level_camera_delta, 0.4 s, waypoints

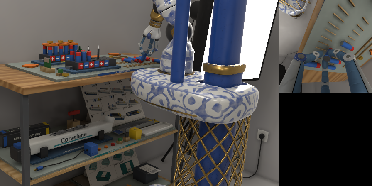R 52 253 1870, -21 96 19, -70 -28 66, 19, tips 0 -16 145, 16 8 146, -17 8 146. Base. Camera 1186, 1 24 97, 100 -5 0

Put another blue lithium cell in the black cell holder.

R489482511510500510485t500500500i496499498m504500499 B500500500
